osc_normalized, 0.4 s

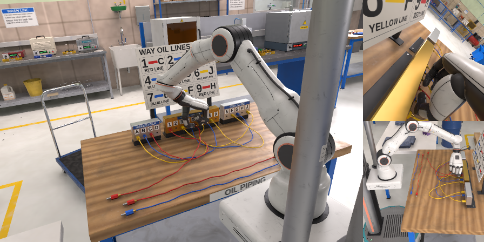R 673 -39 48, -4 -5 -100, -7 -100 5, 6, tips 25 46 155, 25 88 157, 9 60 103, -14 57 93, -31 56 82. Base. Camera -306 532 590, 82 -41 -41, -47 -88 -6

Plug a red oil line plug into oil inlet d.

[-0.273, 0.358, 0.162, 0.011, -0.020, 0.304, 0.96, -0.004, 0.023, -0.001, 0.001, -0.028, 0.001, -0.006, 0.005, 0.009, 0.000, 0.000, 0.000, 0.006, -0.008, 0.013, 0.000, 0.000, 0.000]
